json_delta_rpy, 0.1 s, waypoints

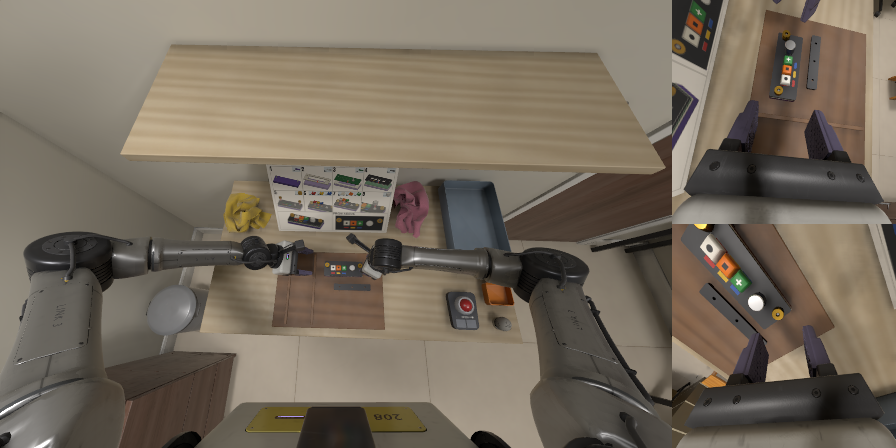R 360 -109 86, 4 14 -99, 88 -48 -3, 45. L 364 96 115, -2 -73 -68, -100 3 0, 59. Base. Head 0 69. Camera 216 0 833, 36 0 -93, 0 -100 0

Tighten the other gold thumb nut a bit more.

{"right": {"position": {"x": -3.3, "y": -21.3, "z": 12.4}, "rotation": {"roll": 10.7, "pitch": -4.3, "yaw": 8.6}, "grip": 0.64}, "left": {"position": {"x": 0.0, "y": 19.3, "z": 7.7}, "rotation": {"roll": 5.0, "pitch": 0.0, "yaw": 0.0}}, "base": {"forward": -0.6, "left": -0.4, "turn_left": 0.0}, "head": {"pan": -0.1, "tilt": 0.0}}
